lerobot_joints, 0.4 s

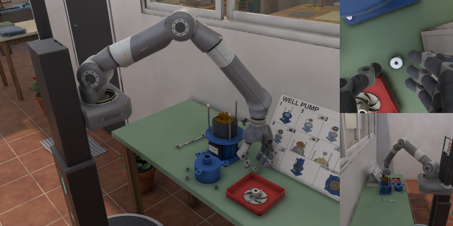R joints 39 58 -4 84 -7 45 -42, 527 -410 54, -1 0 -100, 97 -24 -1, 47, tips 0 -40 176, 30 30 178, 0 30 178, -30 30 178. Torso joints 840. Camera -330 -1245 891, 44 78 -45, 85 -53 -8
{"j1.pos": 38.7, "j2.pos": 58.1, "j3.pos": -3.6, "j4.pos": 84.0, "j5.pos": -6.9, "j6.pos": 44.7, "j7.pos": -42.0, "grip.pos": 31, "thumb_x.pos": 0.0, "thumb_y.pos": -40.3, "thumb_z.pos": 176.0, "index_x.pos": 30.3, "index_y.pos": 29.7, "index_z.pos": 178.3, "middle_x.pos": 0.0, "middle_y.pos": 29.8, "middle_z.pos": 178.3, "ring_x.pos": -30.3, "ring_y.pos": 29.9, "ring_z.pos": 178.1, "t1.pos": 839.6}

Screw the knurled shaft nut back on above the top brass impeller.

{"j1.pos": 38.8, "j2.pos": 58.3, "j3.pos": -3.6, "j4.pos": 84.3, "j5.pos": -6.5, "j6.pos": 43.5, "j7.pos": -41.5, "grip.pos": 24, "thumb_x.pos": 0.0, "thumb_y.pos": -32.5, "thumb_z.pos": 176.0, "index_x.pos": 30.3, "index_y.pos": 27.6, "index_z.pos": 177.8, "middle_x.pos": 0.0, "middle_y.pos": 27.9, "middle_z.pos": 177.8, "ring_x.pos": -30.3, "ring_y.pos": 28.0, "ring_z.pos": 177.6, "t1.pos": 839.5}
